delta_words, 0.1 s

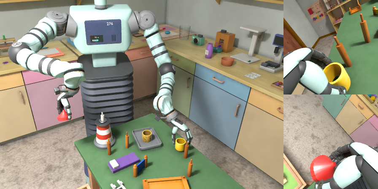R -309 563 808, 9 95 -31, -70 28 66, 48, tips 13 9 105, 17 70 105, 3 68 105. L 189 735 842, 0 94 -35, -91 14 38, 42, tips 13 -9 104, 18 -64 105, 3 -64 105. Base. Camera 1512, 0 49 87, 100 -1 0

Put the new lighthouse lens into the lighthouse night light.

R right 0 close 15t501522497i499484498m501494499 L up 35 cw 3 close 15t501482498i499512498m500507499 B500500500
